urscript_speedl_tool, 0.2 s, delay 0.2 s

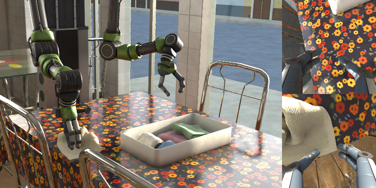R -238 566 1384, 14 96 -25, 41 -29 -86, 46, tips 0 -32 146, 12 31 146, -12 31 147. L 165 499 1894, 31 90 -32, -93 23 -28, 46, tips 0 32 145, 12 -31 147, -12 -31 147. Base. Camera 1391, 0 26 97, 100 -2 0

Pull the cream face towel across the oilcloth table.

speedl(in_tool([-0.001, -0.006, 0.018, 0.12, 0.00, -0.07]), a=5) # right
rq_move(162) # right
set_thumb([0.000, 0.000, 0.000]) # right
set_index([0.000, 0.000, 0.000]) # right
set_middle([0.000, 0.000, 0.000]) # right
speedl(in_tool([0.000, 0.000, 0.000, 0.00, 0.00, 0.00]), a=5) # left
rq_move(161) # left
set_thumb([0.000, 0.000, 0.000]) # left
set_index([0.000, 0.000, 0.000]) # left
set_middle([0.000, 0.000, 0.000]) # left
set_base([0.000, 0.000, 0.00])
